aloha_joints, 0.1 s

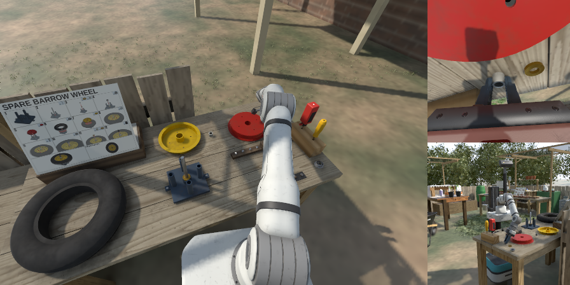R joints 17 72 52 -36 57 -79, 735 -324 21, -6 -50 -86, 99 -13 0, 23. Torso joints 528. Base. Head -7 49. Camera 1 140 757, 65 -8 -75, -13 -99 0
[0.299, 1.252, 0.906, -0.637, 0.987, -1.380, 0.21, 0.528, 0.000, 0.000, 0.000, -0.128, 0.854]

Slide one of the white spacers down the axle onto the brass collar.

[0.299, 1.244, 0.910, -0.635, 0.991, -1.383, 0.15, 0.528, 0.000, 0.000, 0.000, -0.128, 0.854]
